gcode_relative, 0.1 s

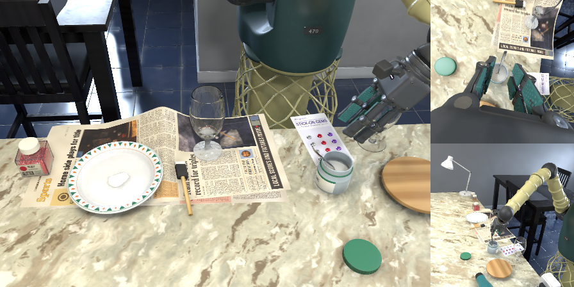R 798 -77 1088, -3 -53 -85, -100 8 -1, 36. Camera 1397 -400 1612, -73 5 -68, 6 100 1

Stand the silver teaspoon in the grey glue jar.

G91 G1 X0.0 Y1.7 Z10.9
